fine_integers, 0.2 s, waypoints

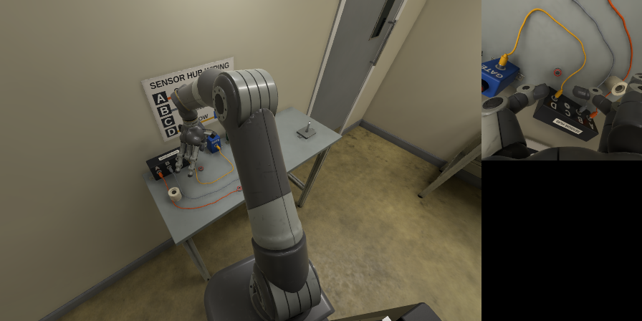R 660 57 123, -1 0 -100, -73 68 0, 40, tips 0 -34 158, 30 123 158, 0 29 160, -30 123 158. Base. Camera 13 125 750, 63 -27 -73, -40 -92 0
66045,5719,12260,12475,-28764,-36,3998,0,-3410,15841,3034,12340,15824,0,2918,16014,-3035,12340,15824,0,0,0

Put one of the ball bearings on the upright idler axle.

66718,5739,9077,13847,-28153,24,2753,0,-3294,16049,3034,12290,15874,0,2251,15707,-3034,12290,15874,0,0,0
